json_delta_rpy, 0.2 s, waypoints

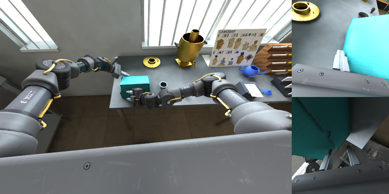R 492 81 873, 55 68 -48, -68 3 -73, 38. L 694 89 859, 3 -78 -63, -100 -4 0, 0. Base. Camera 119 -6 1428, 53 -5 -85, -9 -100 0

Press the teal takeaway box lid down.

{"right": {"position": {"x": -2.6, "y": -2.7, "z": 15.9}, "rotation": {"roll": -0.2, "pitch": 0.3, "yaw": 0.0}, "grip": 0.17}, "left": {"position": {"x": 2.3, "y": 1.3, "z": 1.8}}}
